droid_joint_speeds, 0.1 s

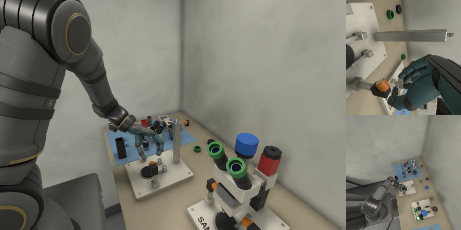R joints -12 25 47 125 -72 76 91, 346 166 927, -1 -61 -79, 100 -1 -1, 35, tips 13 15 104, 18 63 105, 4 63 105. Torso joints 551. Base. Camera 218 -256 1284, 40 81 -44, 89 -45 -1

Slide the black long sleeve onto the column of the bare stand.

[0.00, 0.00, 0.00, 0.00, 0.00, 0.00, 0.00, 0.56, 0.000, 0.000, 0.000, 0.000, 0.000, 0.000, 0.000, 0.000, 0.000, 0.000, 0.000, 0.000, 0.00]
